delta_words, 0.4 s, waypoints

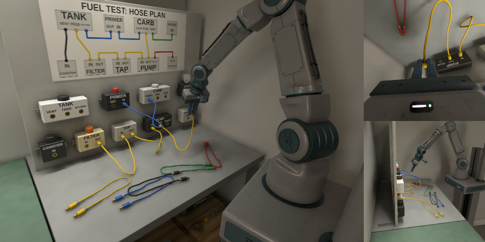R 58 328 945, -13 92 37, -94 0 -33, 12. Camera 509, 2 37 93, 100 -4 0

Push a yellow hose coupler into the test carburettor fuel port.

R left 99 up 64 away 7 ccw 21 close 12
